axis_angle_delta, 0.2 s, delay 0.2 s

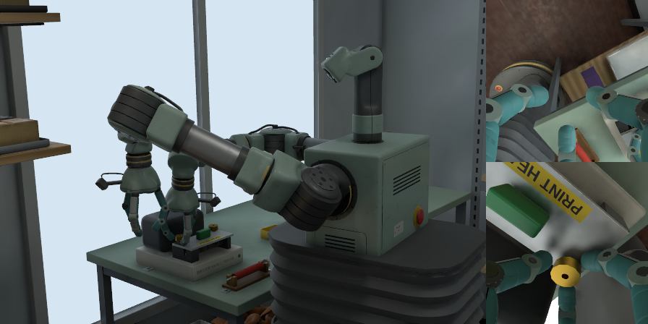R 572 9 104, 19 -9 -98, -1 100 -9, 32, tips 0 -24 147, 21 12 146, -21 12 147. L 506 213 196, 0 0 -100, 99 -10 0, 42, tips 0 29 147, 25 -14 147, -25 -14 147. Base. Camera -576 1279 658, 58 -79 -20, -81 -59 -3

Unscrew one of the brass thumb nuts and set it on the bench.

right position: 0.0 0.0 0.0; rotation: -0.59 0.09 0.80 0.1; gripper: 0.9; thumb: 0.0 0.9 -0.3; index: -0.9 -0.6 -0.4; middle: 1.2 -0.7 -0.5
left gripper: 4.2; thumb: 0.0 0.0 0.0; index: 0.0 0.0 0.0; middle: 0.0 0.0 0.0
base: 0.0 0.0 0.0
